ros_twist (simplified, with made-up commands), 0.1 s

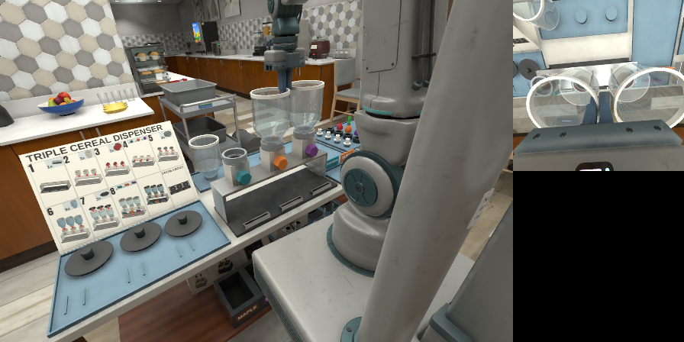R 453 -60 344, 0 1 -100, 8 -100 -1, 5. Base. Camera -144 337 502, 78 -37 -50, -46 -88 -7

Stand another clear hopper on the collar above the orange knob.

twist: {linear: {x: 0.001, y: 0.000, z: -0.007}, angular: {x: -0.03, y: 0.00, z: 0.00}}
gripper: {position: 0.017}
cmd_vel: {linear: {x: 0.000, y: 0.000}, angular: {z: 0.00}}
